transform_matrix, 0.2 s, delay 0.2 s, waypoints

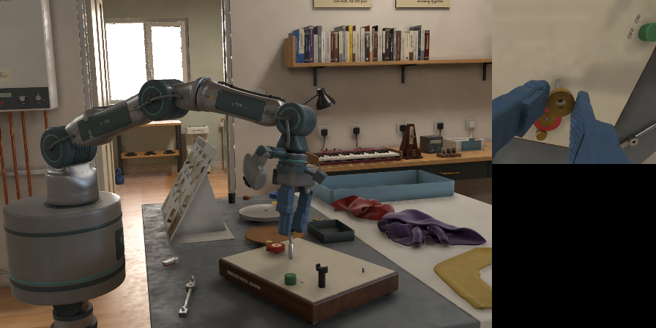R 576 -518 122, -13 -8 -99, -86 -49 15, 26. Base. Camera 309 -1601 460, 16 97 -16, 99 -17 -3
matrix: 0.502 -0.856 -0.128 0.576 -0.865 -0.495 -0.083 -0.518 0.008 0.152 -0.988 0.122; gripper: 0.026
base: 0.000 0.000 0.000

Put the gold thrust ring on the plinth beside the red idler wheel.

matrix: 0.501 -0.856 -0.123 0.576 -0.865 -0.493 -0.093 -0.518 0.019 0.153 -0.988 0.104; gripper: 0.021
base: 0.000 0.001 0.000
